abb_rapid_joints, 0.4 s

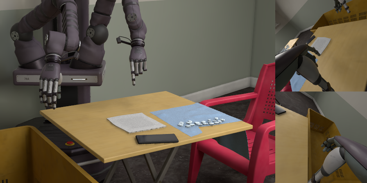R joints -64 71 -51 83 22 22 23, 672 82 100, 0 0 -100, 100 0 0, 110, tips 15 -24 137, 20 109 141, 4 91 139, -13 100 136, -28 107 120. L joints 54 -8 22 137 40 11 -75, 367 389 118, 0 0 -100, -100 0 0, 82, tips 15 25 137, 15 -109 141, 6 -35 80, -9 -32 70, -22 -32 63. Torso joints 230. Camera 2419 403 613, -97 0 -26, 0 100 1
T_ROB_R: MoveAbsJ [-64.0,70.9,-50.9,82.8,21.7,22.1,22.6], vmax, fine, tool0;
T_ROB_R: g_MoveTo 109.7;
T_ROB_R: Set_thumb [15.1,-24.5,137.4];
T_ROB_R: Set_index [19.7,109.3,140.6];
T_ROB_R: Set_middle [3.9,91.1,138.6];
T_ROB_R: Set_ring [-12.6,99.6,136.0];
T_ROB_R: Set_little [-28.3,106.6,120.4];
T_ROB_L: MoveAbsJ [53.6,-7.8,21.5,137.3,40.3,11.3,-75.0], vmax, fine, tool0;
T_ROB_L: g_MoveTo 81.8;
T_ROB_L: Set_thumb [15.1,24.7,137.3];
T_ROB_L: Set_index [14.9,-109.4,140.6];
T_ROB_L: Set_middle [6.3,-34.7,79.6];
T_ROB_L: Set_ring [-8.9,-31.9,70.1];
T_ROB_L: Set_little [-21.9,-31.6,62.7];
Set_torso [230.1];

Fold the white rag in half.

T_ROB_R: g_MoveTo 82.2;
T_ROB_R: Set_thumb [15.1,-24.4,137.4];
T_ROB_R: Set_index [14.7,109.3,140.6];
T_ROB_R: Set_middle [6.5,35.4,81.2];
T_ROB_R: Set_ring [-9.0,31.9,71.4];
T_ROB_R: Set_little [-23.0,30.7,66.5];
T_ROB_L: g_MoveTo 81.9;
T_ROB_L: Set_thumb [15.1,24.4,137.4];
T_ROB_L: Set_index [14.7,-109.3,140.6];
T_ROB_L: Set_middle [6.3,-34.7,79.5];
T_ROB_L: Set_ring [-9.2,-32.1,69.8];
T_ROB_L: Set_little [-21.9,-31.6,62.5];
